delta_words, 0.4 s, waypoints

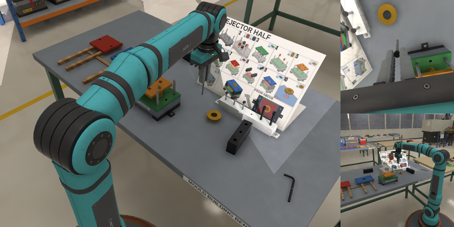R 123 618 830, 1 100 0, -70 0 -72, 10. Base. Camera 793, 0 69 72, 100 -1 0

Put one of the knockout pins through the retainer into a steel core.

R left 177 up 24 away 32 tipaway 0 close 10 B500500500
